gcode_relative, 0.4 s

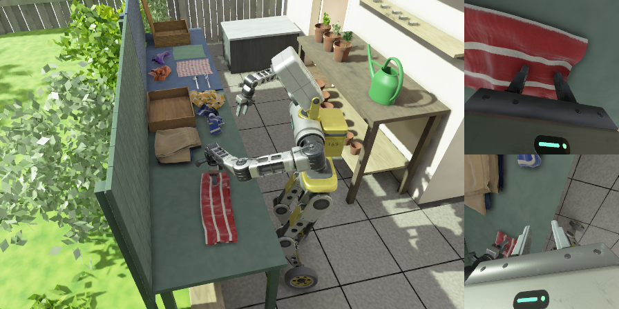R 350 -330 1030, 26 0 -97, -74 -64 -20, 40. L 494 -11 821, 0 1 -100, 6 -100 -1, 52. Base. Camera 336 1245 2112, 4 -75 -66, -100 -2 -3

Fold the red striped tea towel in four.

T2 G91 G1 X-0.4 Y0.7 Z-2.3
